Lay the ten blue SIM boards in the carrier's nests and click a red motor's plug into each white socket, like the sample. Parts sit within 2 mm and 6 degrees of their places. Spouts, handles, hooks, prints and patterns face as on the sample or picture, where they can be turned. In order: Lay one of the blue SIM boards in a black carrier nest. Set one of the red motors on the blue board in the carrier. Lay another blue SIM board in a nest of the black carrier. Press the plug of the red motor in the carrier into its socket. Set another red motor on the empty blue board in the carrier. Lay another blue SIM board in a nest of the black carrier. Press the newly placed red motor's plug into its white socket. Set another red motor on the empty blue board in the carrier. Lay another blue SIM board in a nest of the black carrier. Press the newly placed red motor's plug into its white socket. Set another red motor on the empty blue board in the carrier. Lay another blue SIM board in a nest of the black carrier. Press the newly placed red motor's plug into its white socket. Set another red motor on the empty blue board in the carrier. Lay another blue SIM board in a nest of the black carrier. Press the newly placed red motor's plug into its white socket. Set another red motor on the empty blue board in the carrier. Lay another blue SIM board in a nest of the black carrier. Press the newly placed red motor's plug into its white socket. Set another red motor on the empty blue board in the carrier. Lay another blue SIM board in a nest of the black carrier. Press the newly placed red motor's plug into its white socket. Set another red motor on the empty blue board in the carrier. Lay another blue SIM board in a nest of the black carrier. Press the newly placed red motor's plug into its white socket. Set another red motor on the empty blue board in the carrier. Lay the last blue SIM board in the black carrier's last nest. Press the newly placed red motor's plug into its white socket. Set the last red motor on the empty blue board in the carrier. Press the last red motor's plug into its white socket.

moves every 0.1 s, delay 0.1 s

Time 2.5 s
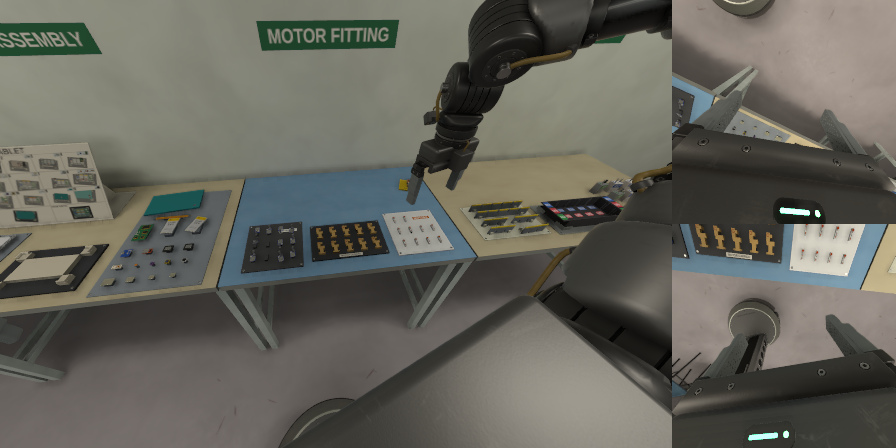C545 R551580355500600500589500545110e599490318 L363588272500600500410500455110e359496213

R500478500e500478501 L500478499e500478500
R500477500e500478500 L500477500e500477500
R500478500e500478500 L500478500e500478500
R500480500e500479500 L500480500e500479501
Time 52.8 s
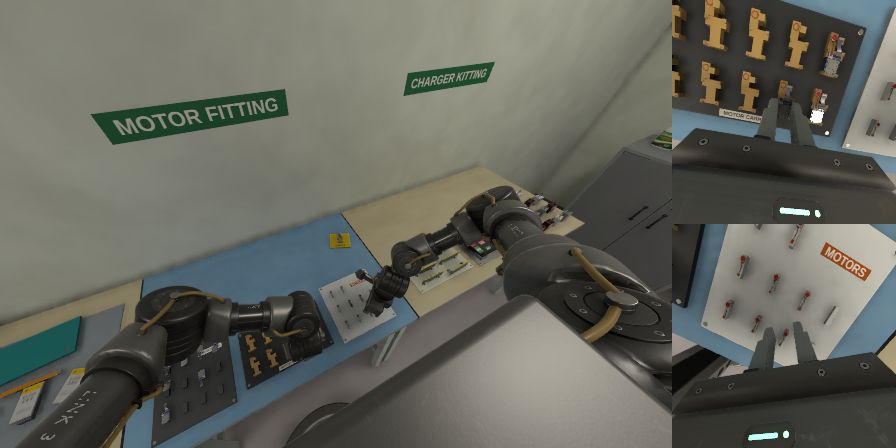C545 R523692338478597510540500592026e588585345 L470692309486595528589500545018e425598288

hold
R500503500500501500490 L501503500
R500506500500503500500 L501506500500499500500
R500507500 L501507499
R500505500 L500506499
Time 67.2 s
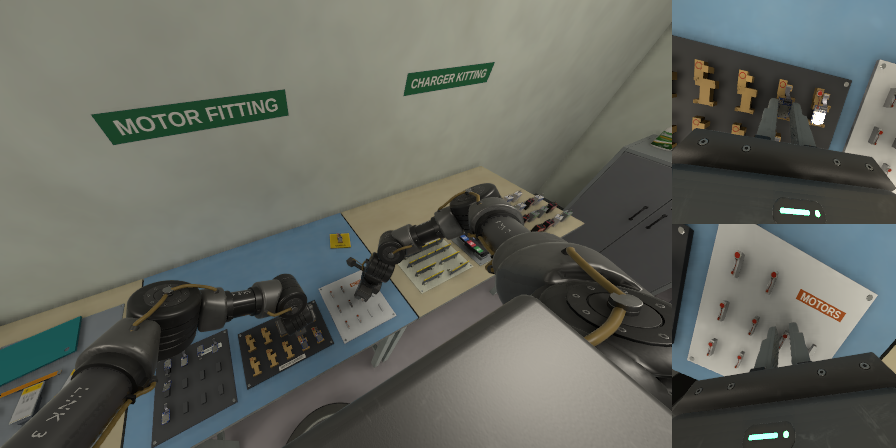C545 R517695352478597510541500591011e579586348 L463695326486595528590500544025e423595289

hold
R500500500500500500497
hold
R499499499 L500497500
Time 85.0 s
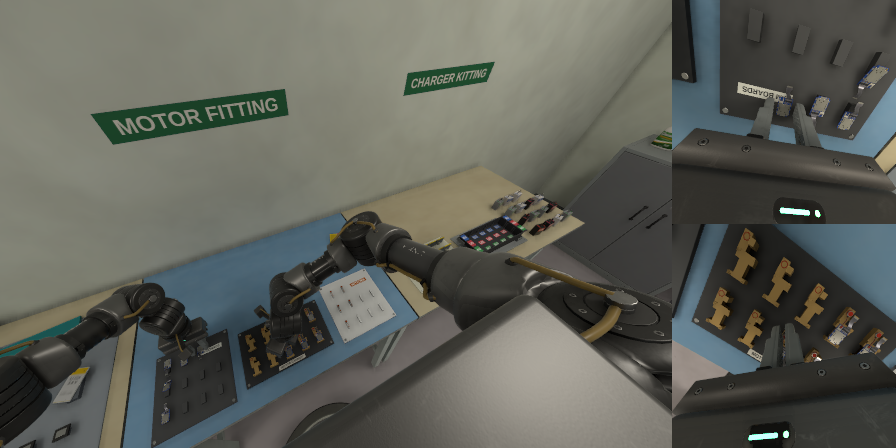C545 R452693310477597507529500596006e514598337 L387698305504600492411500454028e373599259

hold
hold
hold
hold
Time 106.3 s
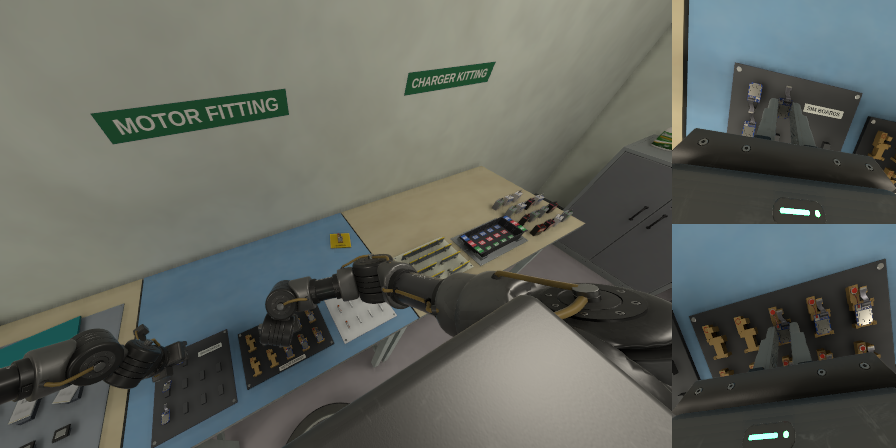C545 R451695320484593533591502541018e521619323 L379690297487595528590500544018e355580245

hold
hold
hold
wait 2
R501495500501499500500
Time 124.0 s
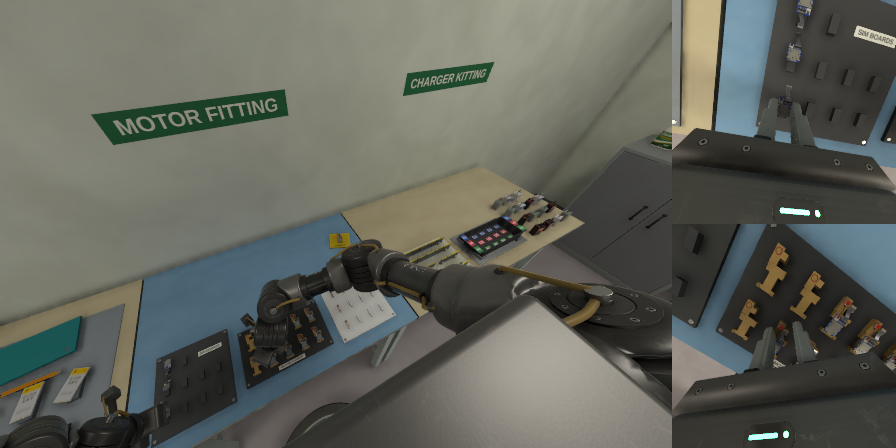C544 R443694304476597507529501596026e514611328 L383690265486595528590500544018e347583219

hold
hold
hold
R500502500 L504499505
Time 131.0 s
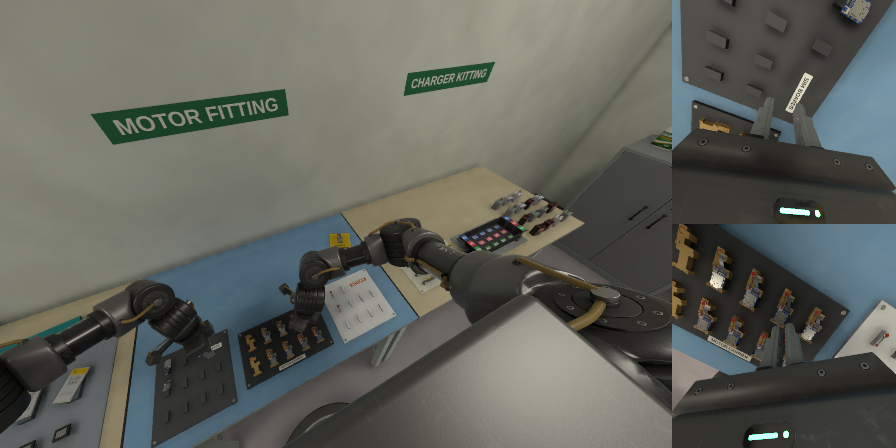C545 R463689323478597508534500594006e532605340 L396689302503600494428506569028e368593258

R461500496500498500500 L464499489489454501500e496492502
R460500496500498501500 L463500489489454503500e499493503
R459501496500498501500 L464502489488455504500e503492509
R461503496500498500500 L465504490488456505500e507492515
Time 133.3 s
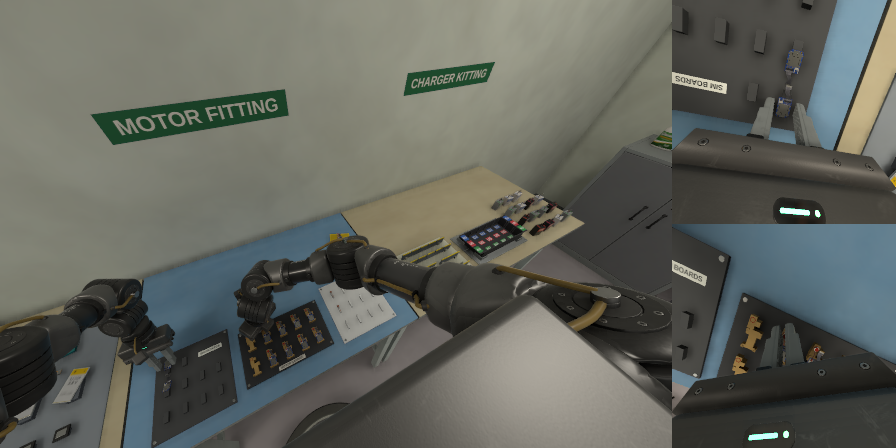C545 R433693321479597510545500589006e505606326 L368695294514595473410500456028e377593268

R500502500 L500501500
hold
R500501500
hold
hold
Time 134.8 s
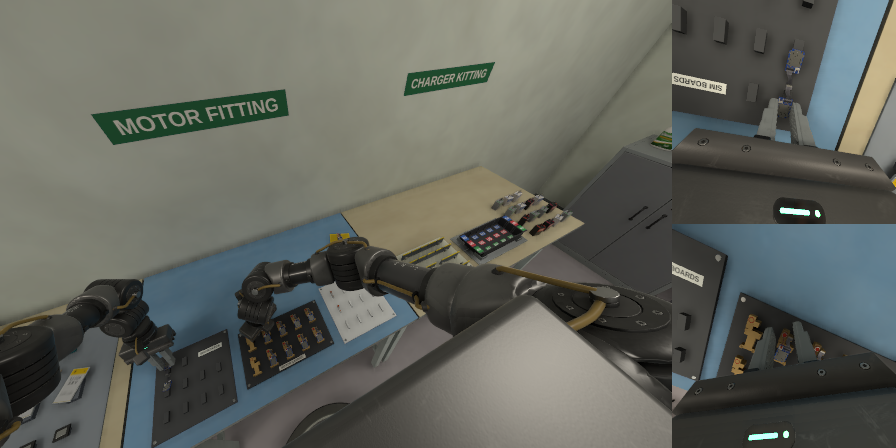C545 R434693321479597511546500589026e506606326 L369695294514595473410500456018e377593268

R512500498 L500490500
R509501499 L500488500
R504503499 L500489500
R500507500 L500493501e494491500
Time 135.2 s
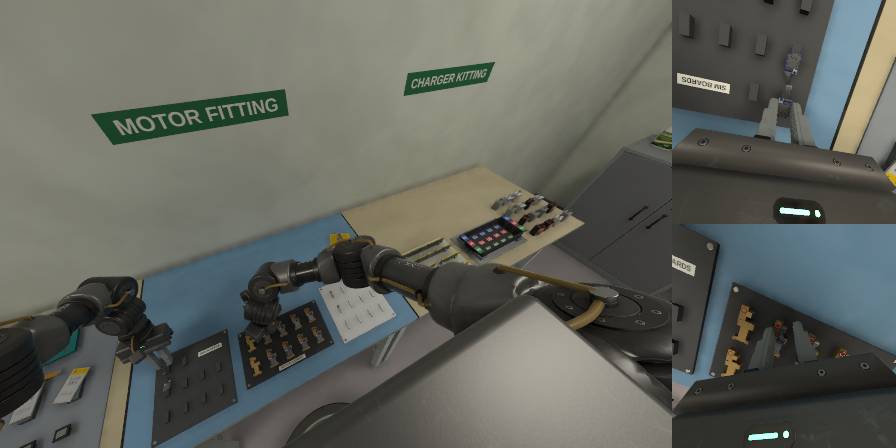C545 R437694320479597511546500589026e509607328 L368691294514595473410500456018e373590266

R500511500 L500496500
R501512500
R500511500500500500500
hold
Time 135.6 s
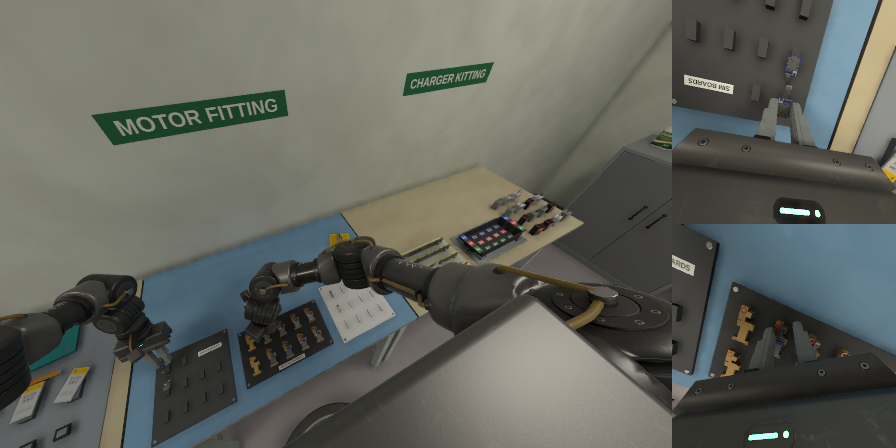C544 R436694321478597511546500589026e508608328 L368690295513595473410500456018e372588267

hold
hold
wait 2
L497501502
hold
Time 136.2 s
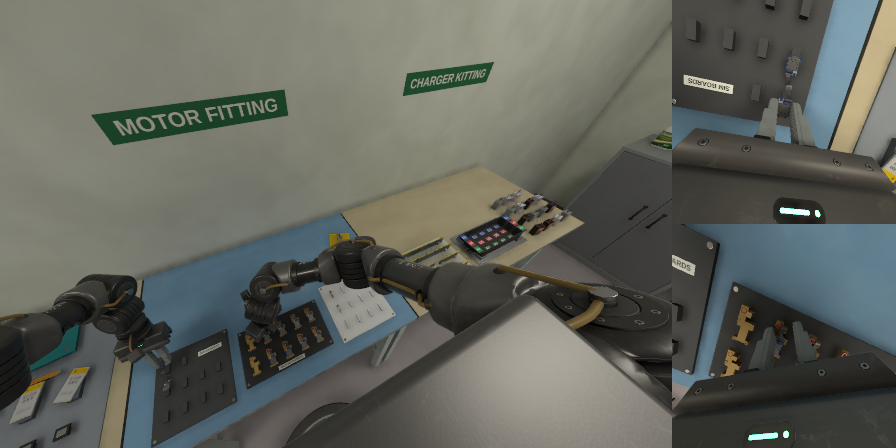C544 R436694321478597511545501589026e509608328 L368690295513595473410500456018e372588267

hold
hold
R500501500 L503500501501505499500
R501493501 L508498501503511498500
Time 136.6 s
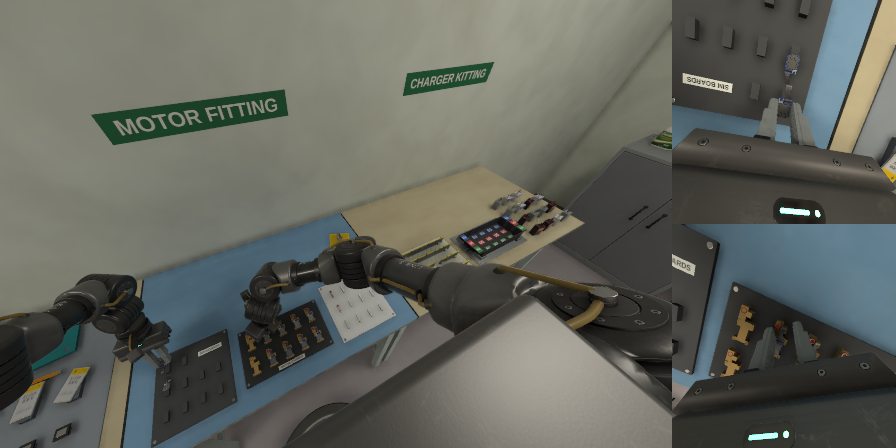C544 R436694320478597510545501589026e509608328 L368690295513595473409501457018e372588267

R503488502 L516497500506521496500
R508487503 L523497499509529495500
R517490505e514495512 L530497498511537495500
R524492508e521495515 L533498499512542495500e487489490
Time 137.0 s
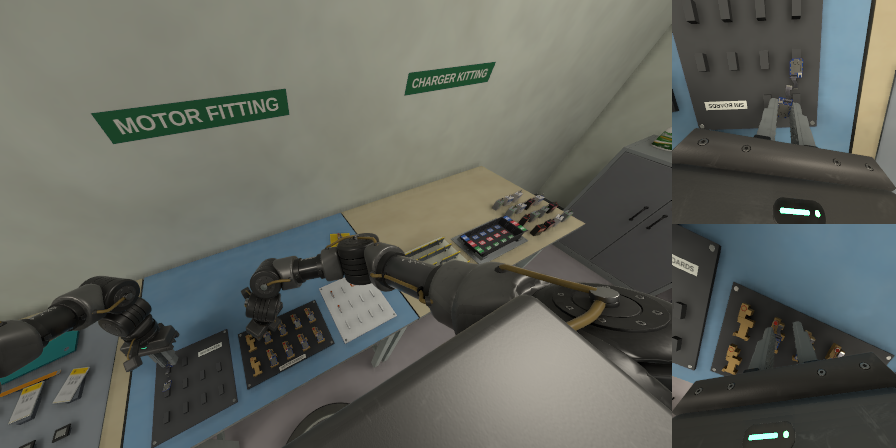C545 R440690321478597511546500589026e513606331 L377689294510597479401509494018e366585261

R529496511500499500500 L535499500512545496500
R532499512 L535501500511546497500
R533500512 L535501499510545498500
R534500512500499500500 L535500498510546499500
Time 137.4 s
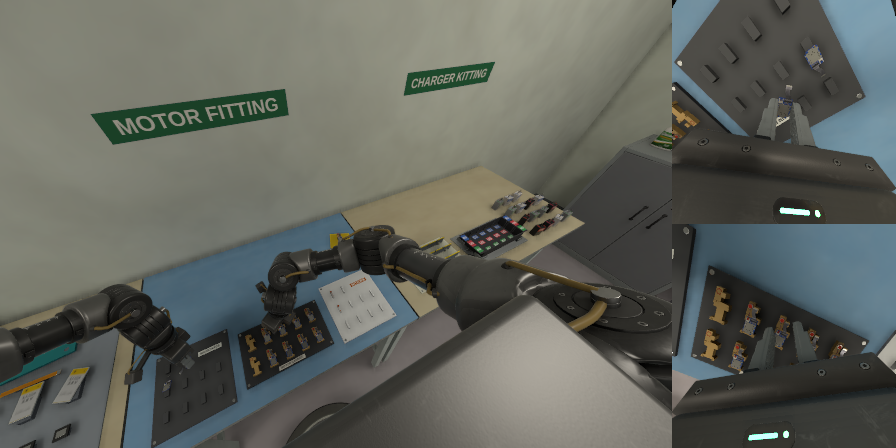C545 R452688326478597511545500589026e525606336 L391689294504599490417509555018e364582259

R534500511 L535499498509545501500e505495509
R534500512500499500500 L535500499509546502500e509495514
R533500512499499500500 L535500500508546503500
R534501513 L535500499507546505500
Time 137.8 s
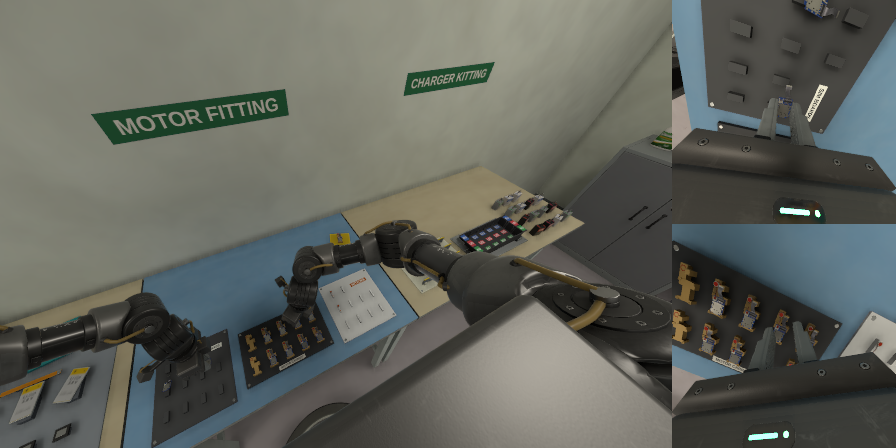C545 R465688331478597511544500590026e538605341 L404689294499600502466498594018e367580264

R534500512500499500500e534494508 L535500499507546507500
R534500512e534492507 L535500498506546508500e520507518
R534500512500499500500 L535500498505546509500e522511516
R534501512 L535501498505546510500e525512517
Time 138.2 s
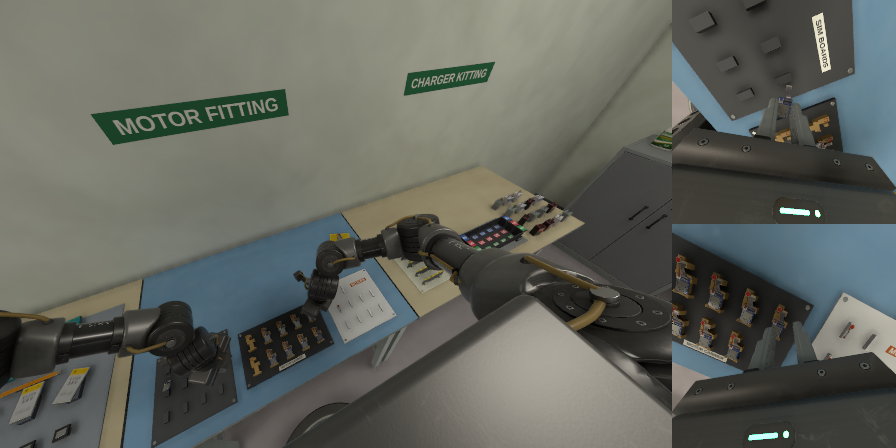C545 R479689336478597510543500591026e552603344 L418689293493599513528490595018e374583271

R534502512500499500500 L534502499504545511500e528515517
R533504512 L533504499503543512500e531516517
R529507511500499500500 L530506499503538512500e529521511
R523508508 L524507500503531510500e526519507
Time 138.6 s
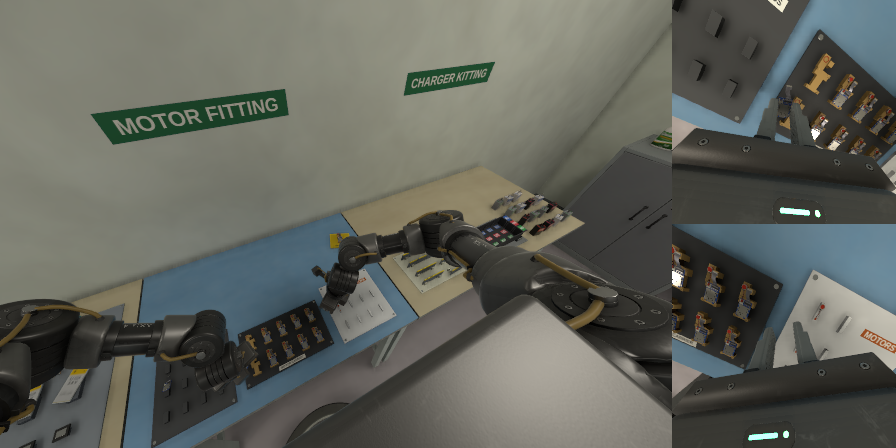C545 R491690340478597510541500591026e565601344 L431690293488597523578495562018e386589277

R515507505 L516507499501521507500e518513505
R508504503 L509505500501512504500
R503502501 L503503500500505502500
hold
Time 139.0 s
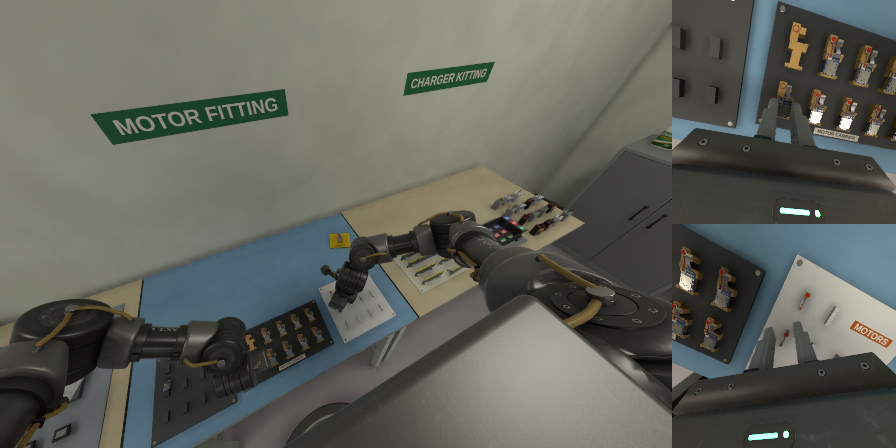C545 R496692342478597510541500591026e569601343 L436692293487595527590500544018e391592279

hold
hold
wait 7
L501499499
hold
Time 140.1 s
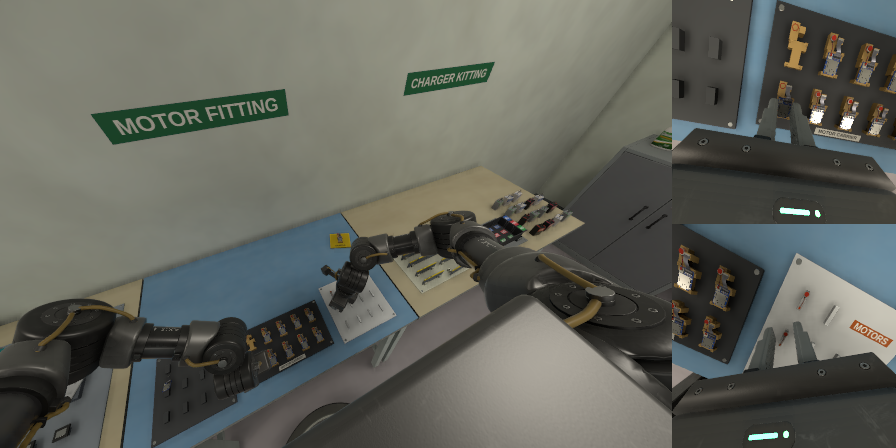C545 R496692342478597510541500591026e569601343 L436692292486595527590500545018e392592279

hold
hold
R500503500500500500490 L501503499
R500506500 L501506499
R500507499 L500507499
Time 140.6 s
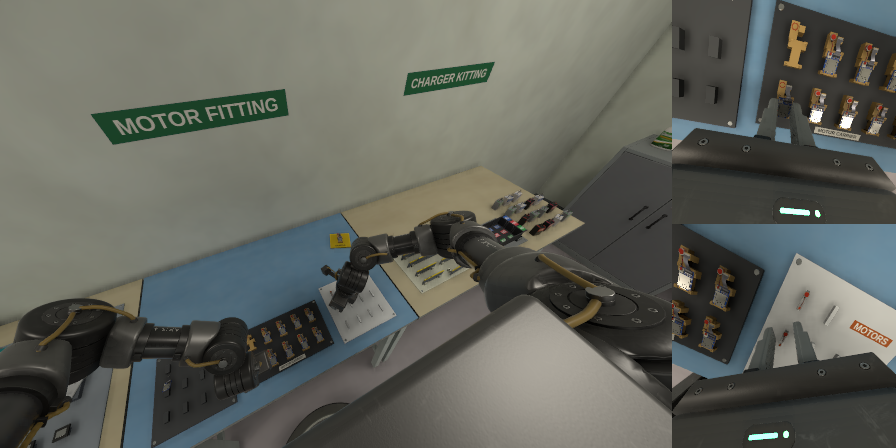C545 R496693342478597510541500591023e569601343 L436693292486595527590500545018e392593279

R500506499500501500500 L500506500
R500504499 L500505500
R500502500
L500501500
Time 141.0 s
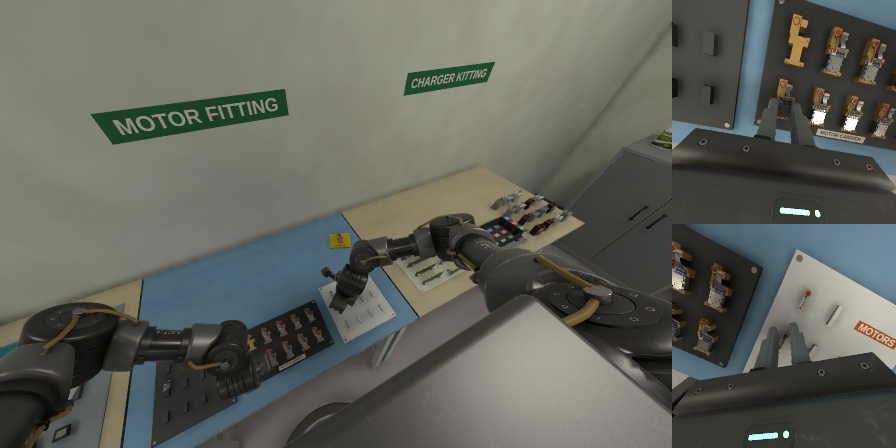C545 R496695342478597510542500591016e569602342 L436695292486595527590500544018e392594278

hold
hold
R500500500500500500491 L500501500500500500510
hold
hold
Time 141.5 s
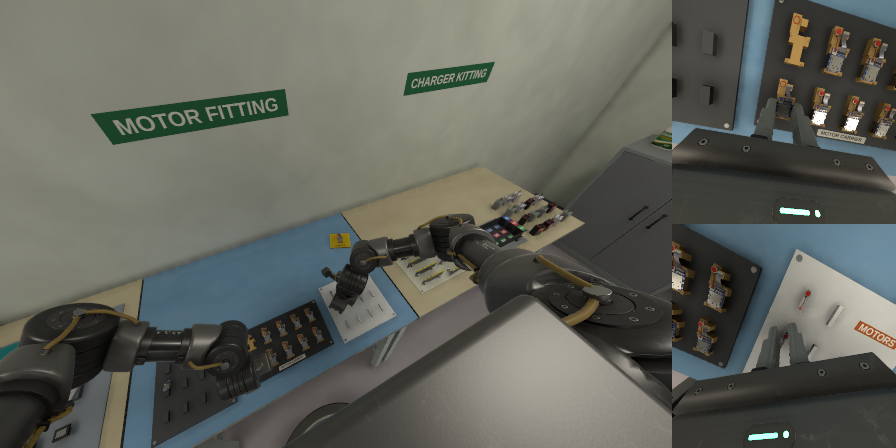C545 R496695342478597510542500591006e569602342 L436695292486595527590500544028e392595278

R500500500500500500497
hold
hold
R500500500500500500507 L500497500
R500499500 L500492500
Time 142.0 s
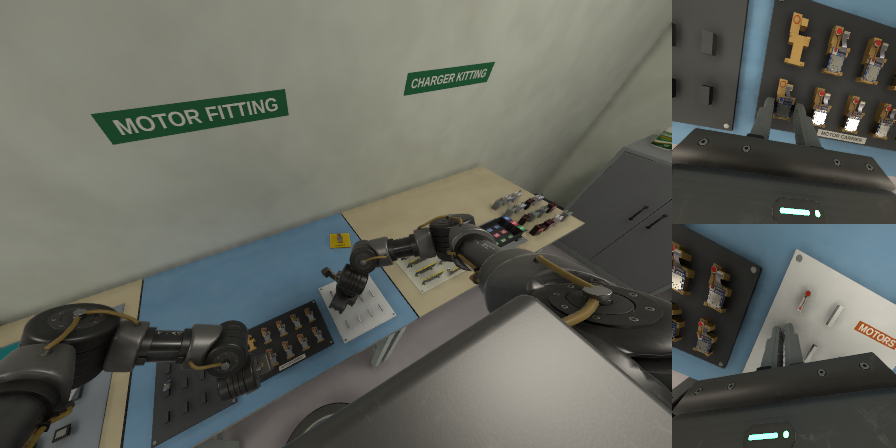C545 R496695342478597510542500591005e569602342 L436695292486595527590500544028e392594278

R500496500 L498486500
R500492500 L493482499499500499500
R497489498 L486481497497500499500
R491488494500499499500 L477484496496500498500
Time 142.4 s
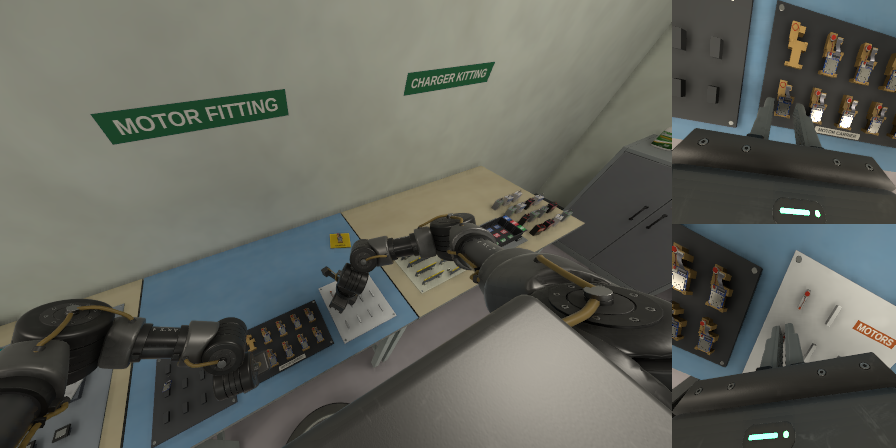C545 R496693342478597510542500591006e569601343 L434690292487596526590500544028e388590278

R482490488 L470489494494500497500
R471492482500498500500 L464494493493500496500
R462494476500498500500 L460497493492500496500
R455496471500497500500e452508498 L460499493492500496500e466483476
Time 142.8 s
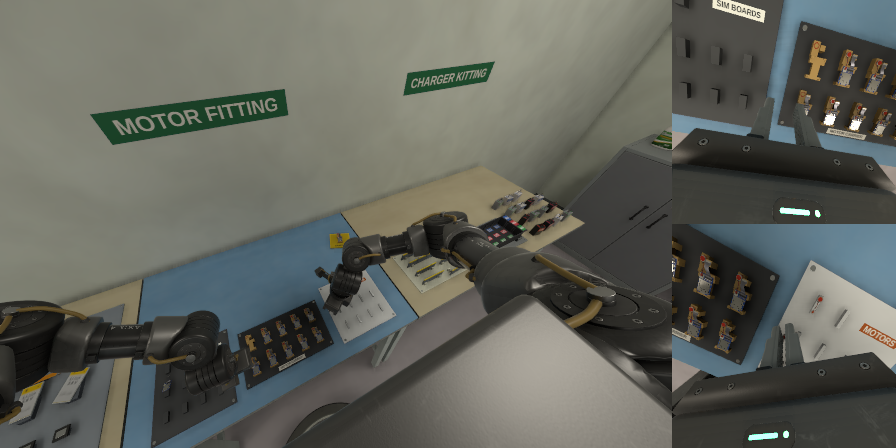C545 R488689336478597510540500592006e559603343 L423686290491598518590500544028e374583271

R451498468e446509495 L460500493492500496500e470483476
R451500468500497500500e446509491 L461500493492500496500e474485477
R452500468500497500500e447509487 L460500493492500496500e477487477
R451500468500497500500e447507484 L460500493492500496500e480488479
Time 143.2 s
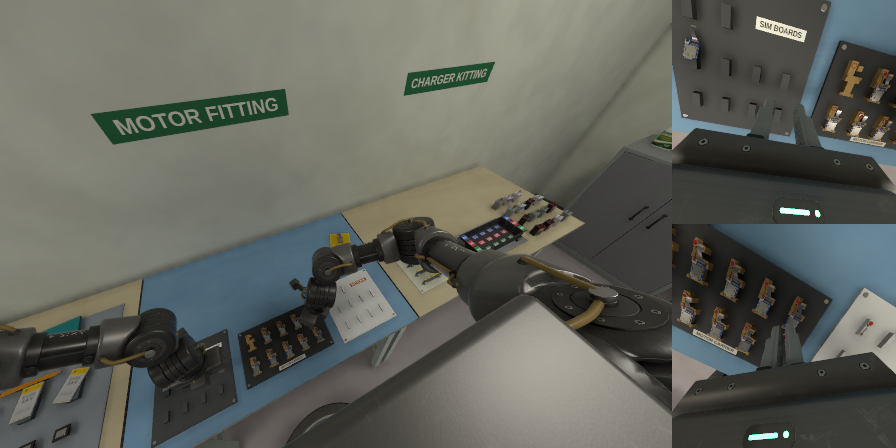C545 R469689324478597509537500593006e538606340 L407686287496600507590500544028e364577262

R451500468500497500500e447506481 L460500493492500496500e482492478
R451500468500497500500e448504478 L461499493493500496500e484498477
R451501468e450503475 L461501493493499497500e487499480
R451502468500498500500e451502472 L461503492492500497500
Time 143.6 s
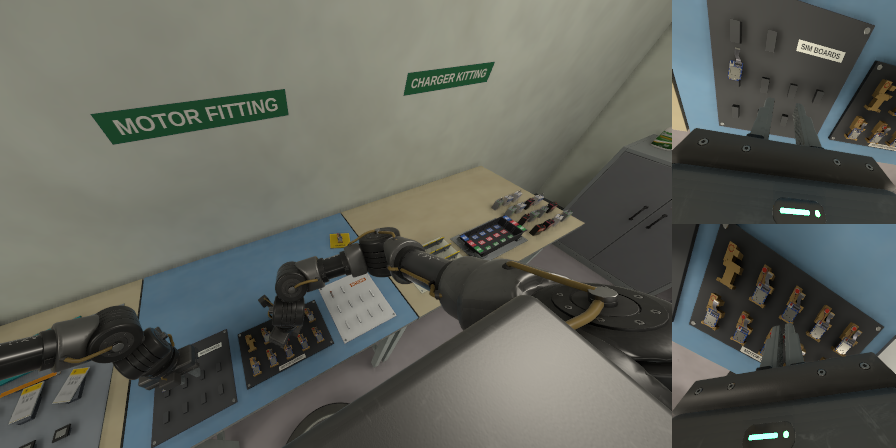C545 R450689312477597508533500594006e517608332 L391686284502600497590500544028e357575253

R455505470500497501500e456502471 L463506494492500497500
R462507476e465500475 L469507495494500497500
R473507483500498501500e475500480 L478507496496500498500
R483505489 L487505497497500499500
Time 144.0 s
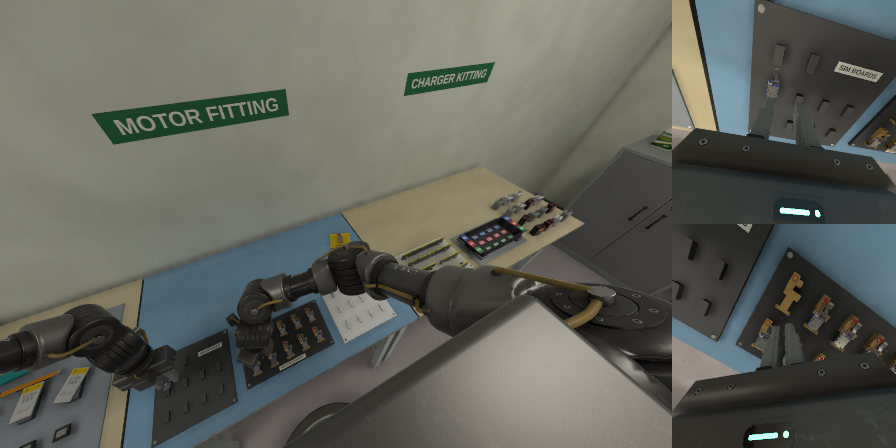C545 R433691301477597507530500595006e502608321 L377688282507599488589500545028e356575251

R492502495 L494503499
R497501498 L498501500
hold
hold
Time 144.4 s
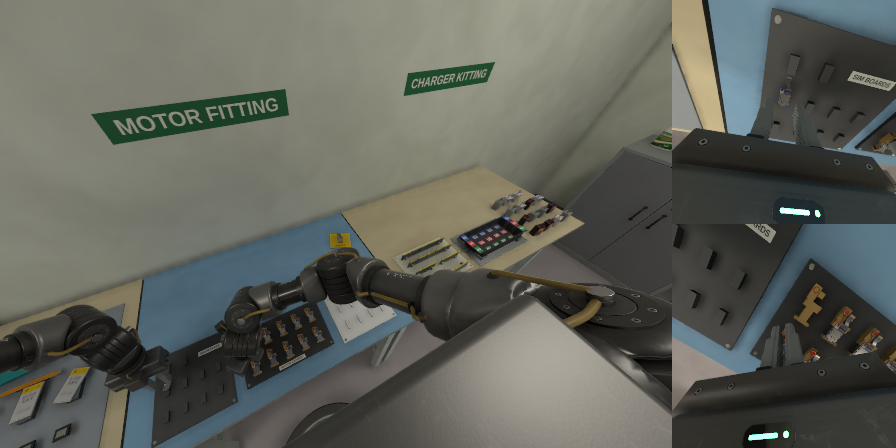C545 R429692298477597507529500596006e500609319 L375689281507599486589500545028e356575252

hold
hold
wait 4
R500500500500501500500 L500504500503500501500
R500501500500503500500 L500509500506500502500
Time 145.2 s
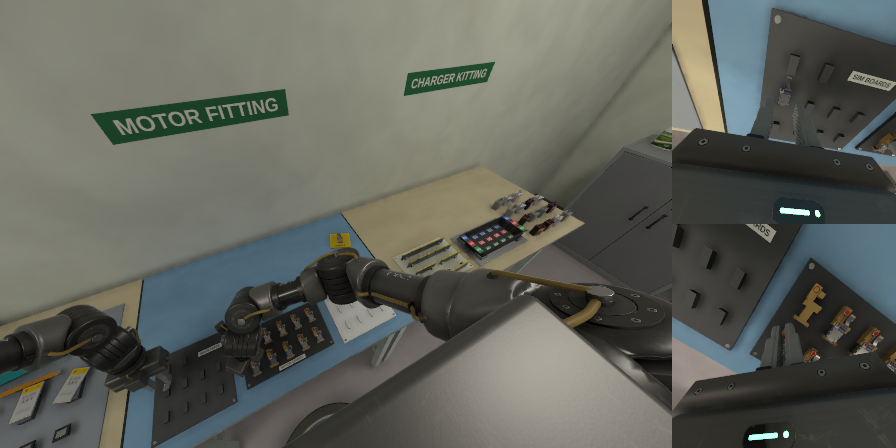C545 R429692298477597507529500596006e500609319 L375689281507599486589500545028e356575251

R499502499 L500513499505500502500
R499502499 L500513499
R500502499 L500511500
R501502500 L500508500
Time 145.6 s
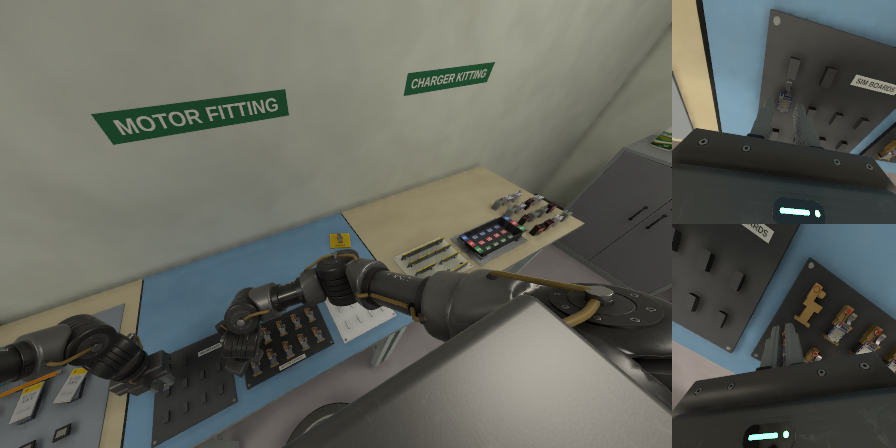C544 R429693298477597508532500595006e500609319 L375694281505599491590500544028e356579250

L500504501
L501502500
L501501500
hold
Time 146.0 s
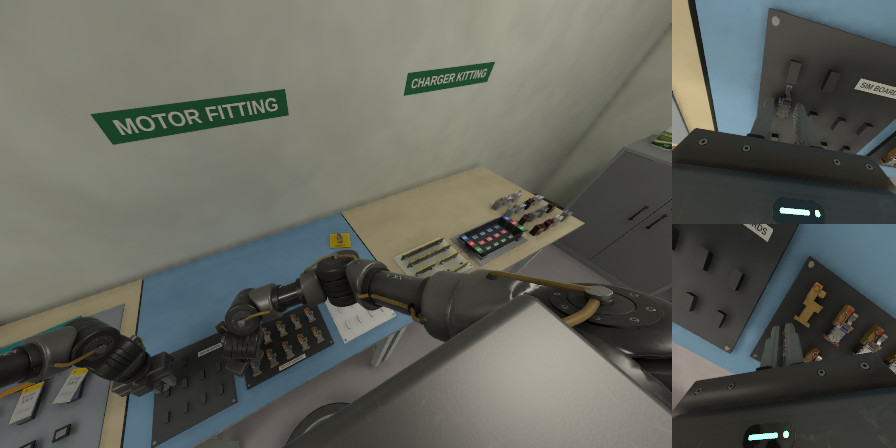C545 R429693298477597507532500595006e500609318 L375696281505599491589500545028e357580250

hold
R500500501500500500520 L500500500500500500488
hold
hold
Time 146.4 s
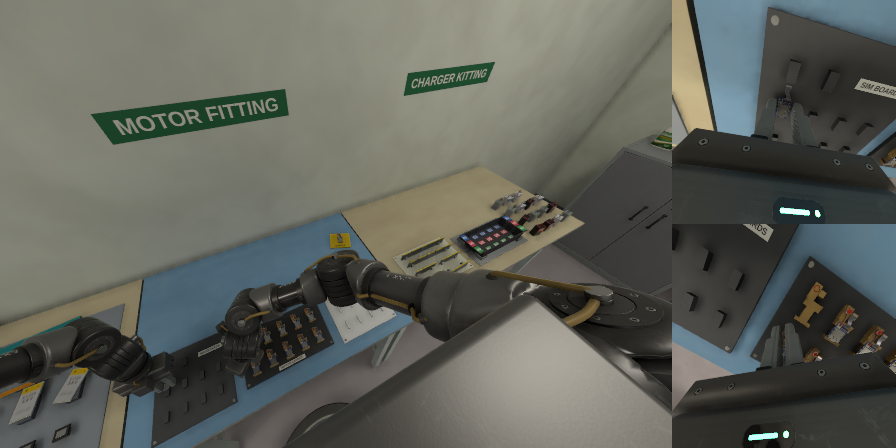C545 R429694298477597507532500595010e500609318 L375696281505599491590500545018e357580250

hold
hold
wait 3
R503499499 L500498500
R506498499 L500496500
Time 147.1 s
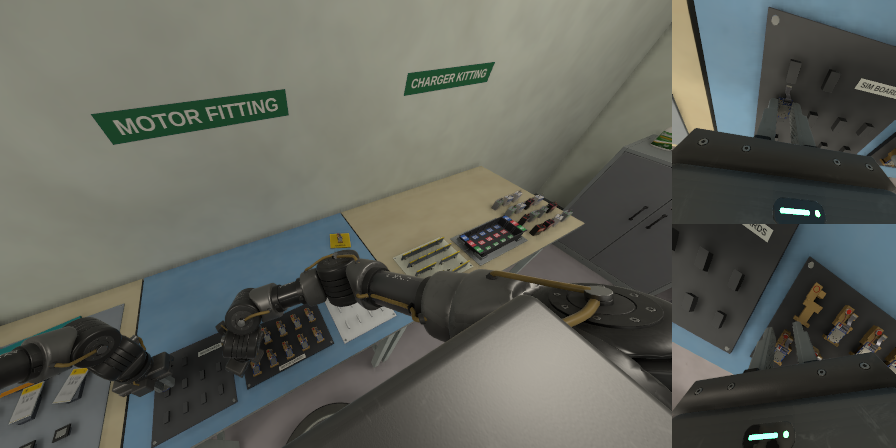C545 R429693298477597507532500595026e500609318 L375696281505599491590500545018e357580250

R509499499 L500490500
R510500500 L501484500
R508501500 L500482500
R504503500 L500484500
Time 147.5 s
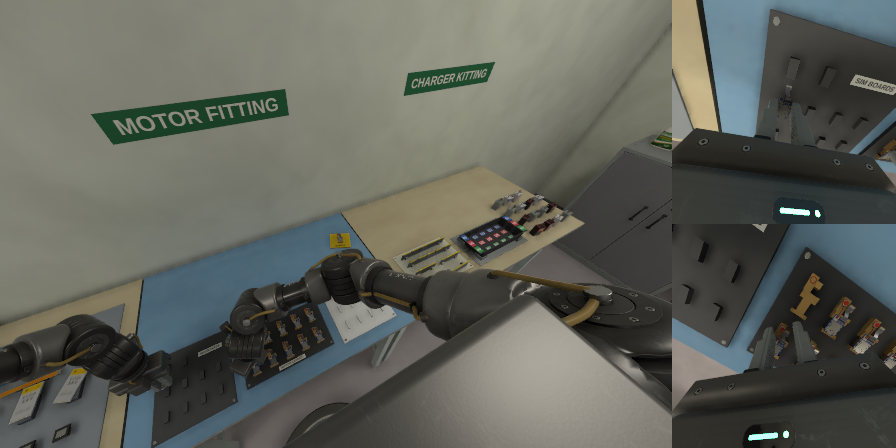C545 R433693298477597507532500595026e503610320 L375691281505600491589500545018e355576248

R500507499 L500489501
R500511500 L500493500
R500511500
hold
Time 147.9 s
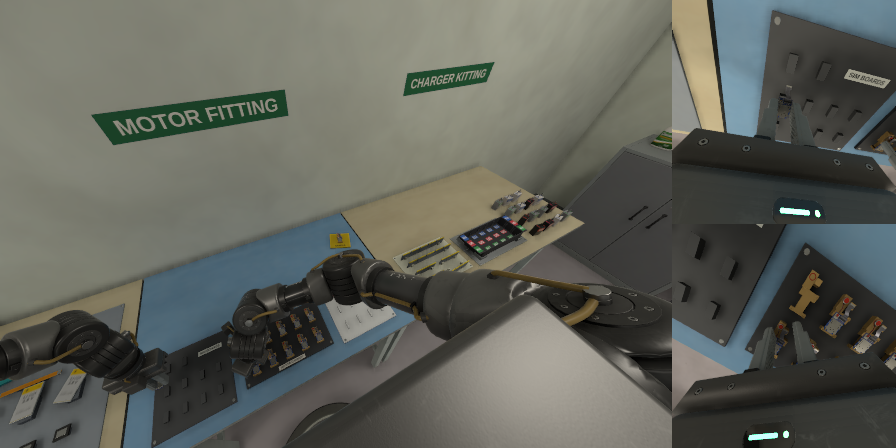C544 R432694298476597507532501595026e503611320 L374687281505600491590500545018e353574248

hold
hold
R500510500501500499500
hold
L498501502
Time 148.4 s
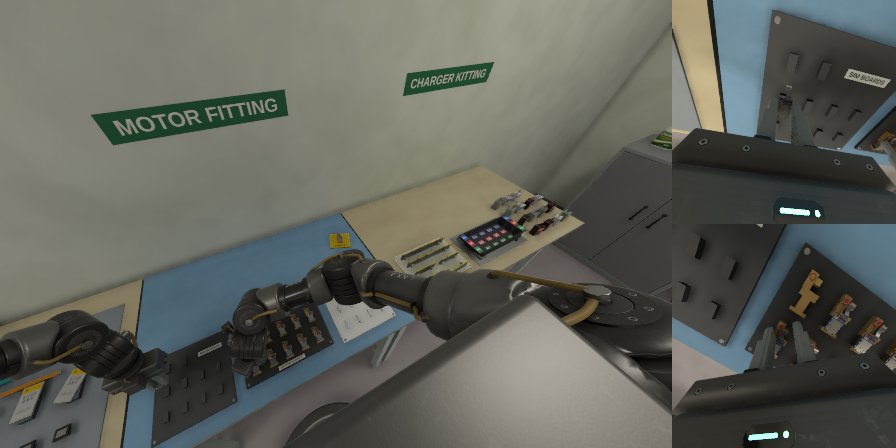C544 R432694298476597507532501595026e503611320 L374688281505600491590500545018e353574248

hold
hold
hold
R500501500 L503501502501500500500
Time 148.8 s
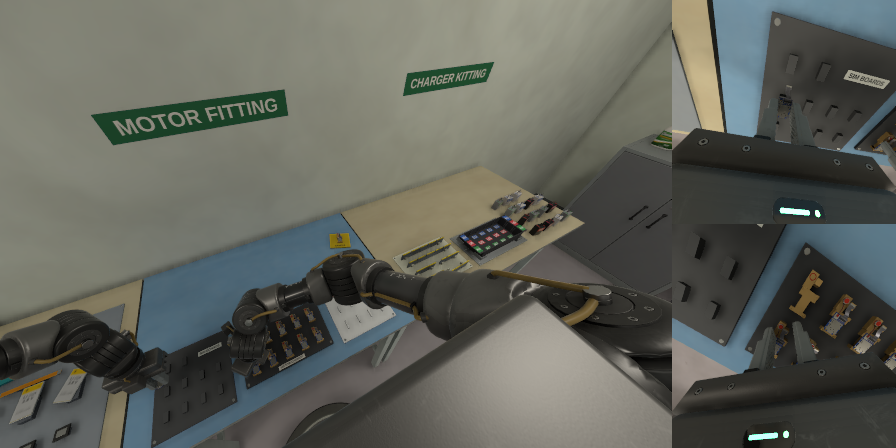C544 R432694298476597507532501595026e503611320 L374688282505600491590500545018e354574249

R501493501 L508501505502500501500
R505488505 L515501509503500502500
R511487511 L523501512504500502500
R521490520500501500500 L530502514506500503500
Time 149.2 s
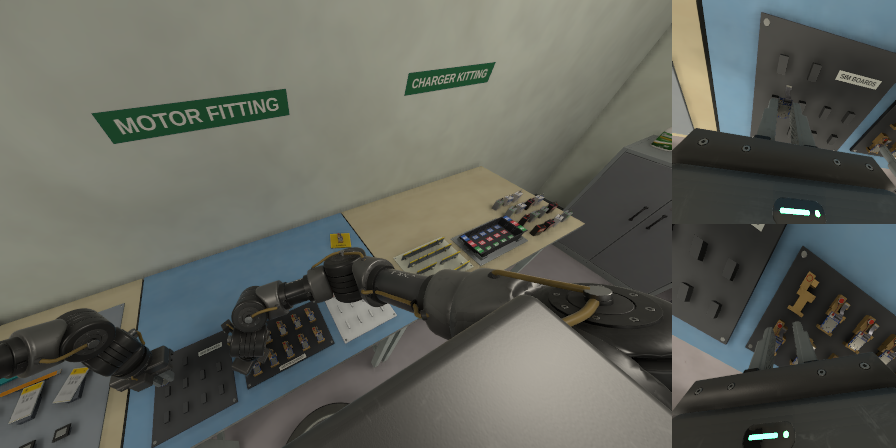C545 R435691300477597508532500595026e506610322 L380688285503600495589500545018e356575250

R528493528500502500500e526494524 L534502516507500503500
R535496536500503500500e535493528 L535502517507500503500
R539498540 L535501518507500503500
R542500542500502500500 L534501517506501504500e517506522
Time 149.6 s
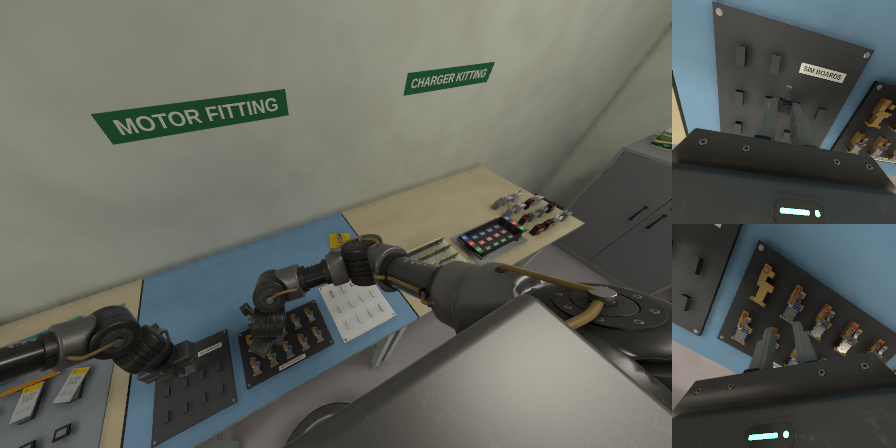C545 R447688313477597509535500594026e519608333 L393689291498600505589499545018e360579256

R542501542500503500500 L534500517506500504500e519506523
R543500543500503500500 L535499518507500504500
R542500543500503500500 L535500517507500503500
R542500542 L534500517507500503500
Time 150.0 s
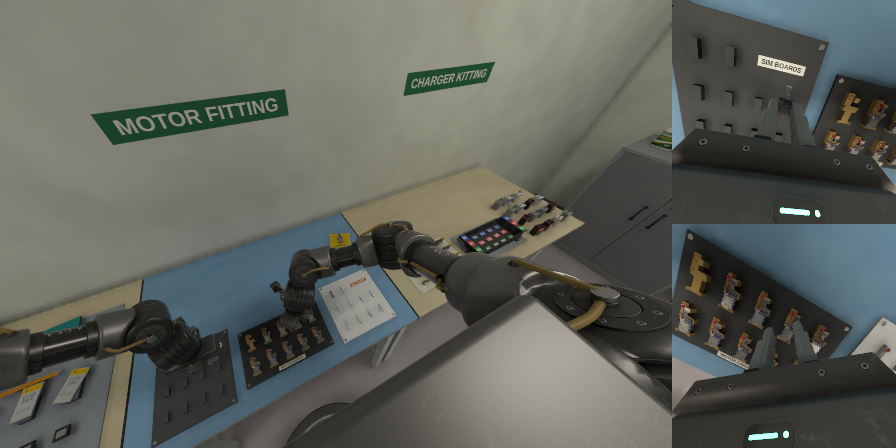C545 R464689330477597509538500593026e537605341 L407689298493599513590500544018e368582264

R542501542500502499500 L534500517507500503500
R542502542500503500500e541487511 L535502518507500504500
R540504541500503500500 L534504517507500504500
R536506536500502500500 L530506515506500503500
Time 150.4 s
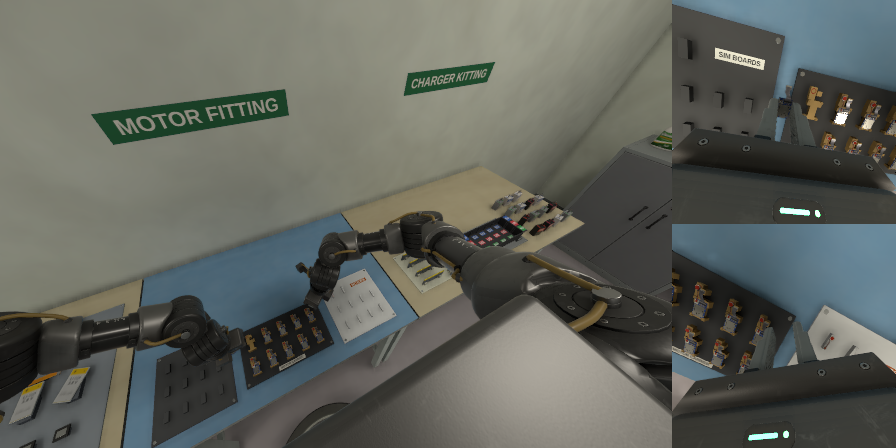C545 R480689347478597510541500591026e554600345 L420690305488597523590500544018e379587273

R529508528500502500500 L523507511504500502500
R519507518 L514507507503500502500
R510504511 L508506504
R504502505
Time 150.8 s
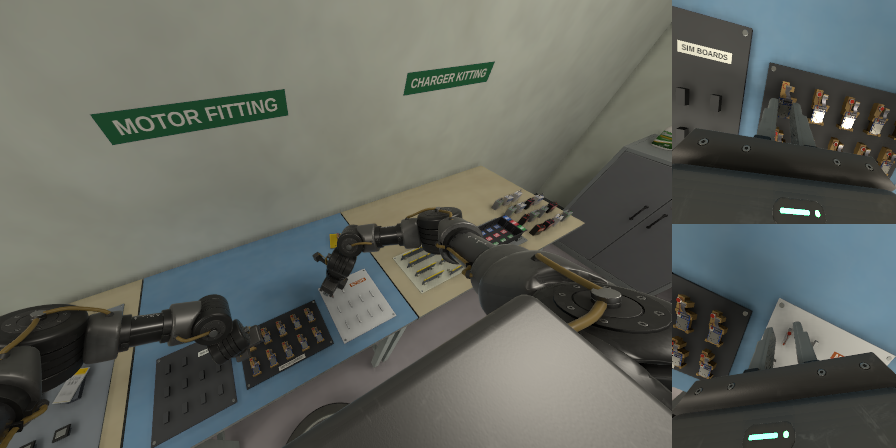C545 R489692355478597510543500590026e561599345 L427692308486595527590501544018e386591276

hold
hold
hold
hold
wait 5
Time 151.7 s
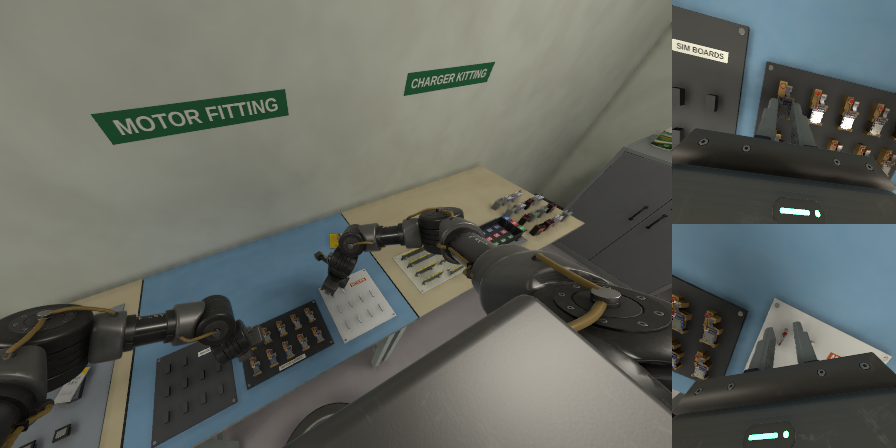C545 R489692356478597510543500590026e561599345 L428692309486595527590501544018e386591276

hold
L501499499
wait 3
R500503499500499500490 L501503500
R499505499500498500500 L501506500e502501501
